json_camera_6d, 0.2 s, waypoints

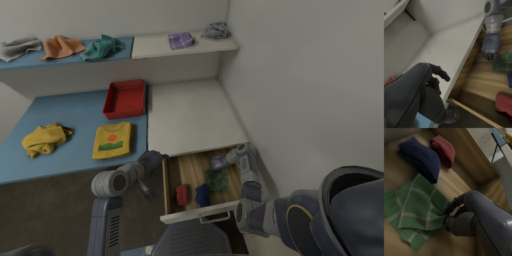R 142 245 857, -4 51 86, -99 12 -11, 0, tips 15 55 119, 21 67 125, 5 39 121, -13 52 122, -28 54 109. L -132 166 610, 9 48 87, -49 78 -38, 42, tips 12 -8 125, 21 -88 125, 6 -44 68, -10 -41 61, -21 -40 55. Base. Head -10 52. Camera 1426, -1 -61 -79
{"right": {"position": [0.142, 0.245, 0.857], "rotation": [0.158, 0.854, -0.495, -0.987, 0.118, -0.111], "gripper": 0.000, "thumb": [0.015, 0.055, 0.119], "index": [0.021, 0.067, 0.125], "middle": [0.005, 0.039, 0.121], "ring": [-0.013, 0.052, 0.122], "little": [-0.028, 0.054, 0.109]}, "left": {"position": [-0.132, 0.166, 0.610], "rotation": [0.868, 0.390, -0.308, -0.488, 0.784, -0.384], "gripper": 0.042, "thumb": [0.012, -0.008, 0.125], "index": [0.021, -0.088, 0.125], "middle": [0.006, -0.044, 0.068], "ring": [-0.010, -0.041, 0.061], "little": [-0.021, -0.040, 0.055]}, "base": [0.000, 0.000, 0.000], "head": [-0.174, 0.906]}

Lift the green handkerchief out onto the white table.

{"right": {"position": [0.142, 0.236, 0.843], "rotation": [0.142, 0.855, -0.498, -0.989, 0.109, -0.095], "gripper": 0.000, "thumb": [0.020, 0.080, 0.102], "index": [0.020, 0.047, 0.118], "middle": [0.006, 0.035, 0.119], "ring": [-0.013, 0.051, 0.122], "little": [-0.027, 0.054, 0.109]}, "left": {"position": [-0.132, 0.166, 0.610], "rotation": [0.868, 0.390, -0.308, -0.488, 0.784, -0.383], "gripper": 0.042, "thumb": [0.012, -0.009, 0.124], "index": [0.021, -0.088, 0.125], "middle": [0.006, -0.044, 0.068], "ring": [-0.010, -0.041, 0.061], "little": [-0.021, -0.040, 0.055]}, "base": [0.000, 0.000, 0.000], "head": [-0.174, 0.906]}
